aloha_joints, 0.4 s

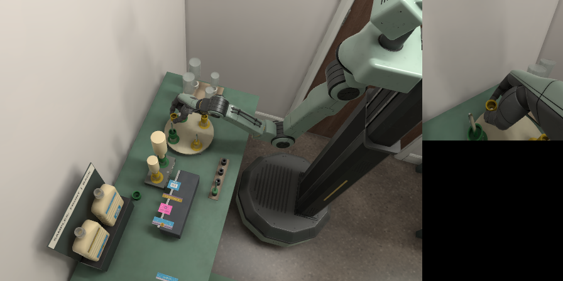R joints -11 11 118 -22 -84 71, 665 62 137, 46 32 -83, 58 -82 0, 12, tips 20 34 148, 21 76 149, 8 53 76, -14 51 68. Torso joints 574. Base. Camera 375 775 1361, 7 -46 -88, -97 -25 5
[-0.199, 0.184, 2.054, -0.385, -1.467, 1.240, 0.10, 0.020, 0.034, 0.148, 0.021, 0.076, 0.149, 0.008, 0.053, 0.076, -0.014, 0.051, 0.068, 0.574, 0.000, 0.000, 0.000]

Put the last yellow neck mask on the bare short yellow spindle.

[-0.388, 0.112, 2.260, -0.573, -1.693, 1.365, 0.00, 0.021, 0.047, 0.145, 0.023, 0.062, 0.145, 0.008, 0.054, 0.075, -0.014, 0.051, 0.068, 0.574, 0.000, 0.000, 0.000]
